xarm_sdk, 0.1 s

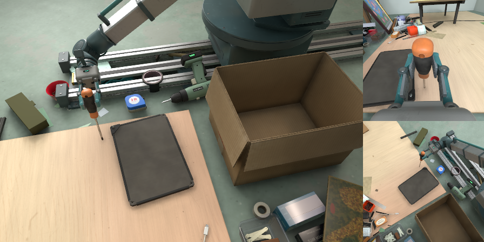R 657 288 164, -2 100 -9, 100 2 0, 31. Base. Camera 513 908 785, -14 -61 -78, -98 22 1
arm.set_servo_cartesian([656.5, 288.3, 163.7, -177.4, -85.1, 88.3])
arm.set_gripper_position(277)
base.move(0.0, 0.0, 0.0)

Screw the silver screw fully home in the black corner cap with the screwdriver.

arm.set_servo_cartesian([656.7, 288.8, 160.3, -178.0, -84.5, 88.9])
arm.set_gripper_position(0)
base.move(-0.2, 0.0, 0.0)
